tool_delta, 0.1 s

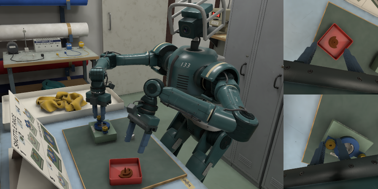R -183 579 1082, 1 100 -1, 89 -1 -45, 30. L -9 507 755, -29 93 -21, -59 0 81, 70. Base. Camera 659, 1 39 92, 100 -3 0

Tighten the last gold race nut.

R500500500500500491483 L500500500
